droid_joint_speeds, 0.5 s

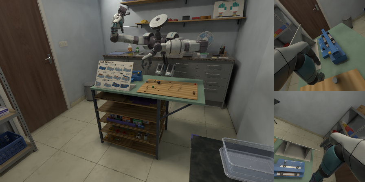R joints 128 48 -52 109 -102 112 -127, 649 -221 1370, -1 0 -100, 100 0 -1, 119, tips 21 -14 152, 30 130 154, 6 130 155. L joints 115 62 -86 118 95 -53 -11, 647 154 1001, 3 -2 -100, -42 91 -3, 16, tips 21 -33 153, 23 -84 155, 9 -55 93. Torso joints 421. Base. Camera 1874 995 1395, -71 -57 -41, -61 79 -4

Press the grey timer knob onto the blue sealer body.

[0.00, 0.00, 0.00, 0.00, 0.00, 0.00, 0.00, 0.00, 0.000, 0.000, 0.000, 0.000, 0.000, 0.000, 0.000, 0.000, 0.000, 0.00, 0.00, 0.00, 0.00, 0.00, 0.00, 0.00, 0.70, 0.000, 0.034, 0.005, 0.002, -0.036, 0.005, -0.003, -0.014, 0.047, 0.000, 0.000, 0.000, 0.000]
